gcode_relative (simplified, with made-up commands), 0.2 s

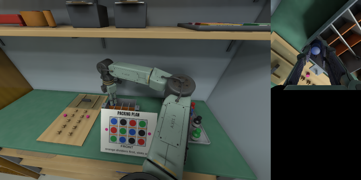R 695 217 86, 3 2 -100, -69 -72 -3, 25. Base. Camera 242 9 527, 80 9 -60, 11 -99 0

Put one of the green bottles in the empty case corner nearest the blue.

G91 G1 X0.9 Y-1.1 Z19.9 A0.0 B0.0 C0.0 S37.5
